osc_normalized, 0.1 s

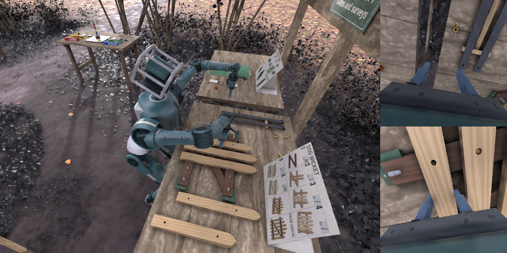R 430 12 36, 0 0 -100, -1 -100 0, 49. L 433 451 141, 0 0 -100, -1 -100 0, 64. Base. Camera 407 -818 922, -16 71 -68, 97 24 2

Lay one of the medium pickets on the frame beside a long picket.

[0.000, 0.000, -0.003, 0.000, 0.000, 0.000, 0.28, 0.000, 0.000, 0.000, 0.000, 0.000, 0.000, -0.17, 0.000, 0.000, 0.000]
